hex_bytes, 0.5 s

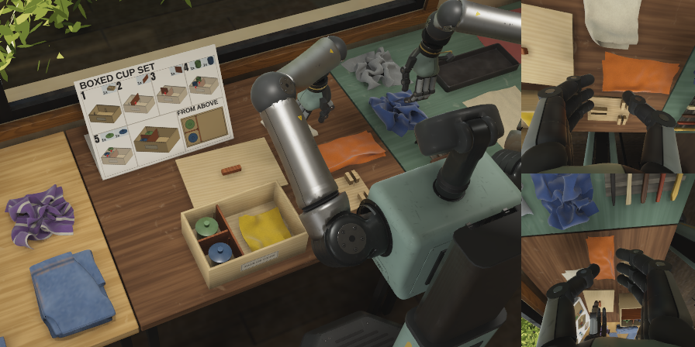R 500 1309 1361, -12 99 -6, 43 0 -90, 24, tips 0 -22 145, 23 20 146, 0 20 146, -23 20 147. L 224 1385 1301, 4 100 2, 90 -5 44, 42, tips 0 31 145, 23 -29 147, 0 -29 147, -23 -29 147. Base. Camera 1554, 4 78 62, 100 -5 0

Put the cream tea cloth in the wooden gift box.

800800800800800800CE3800800800800800800800800800800800800B6A67CA35800800800A9C800800800800800800800800800800800800800800800
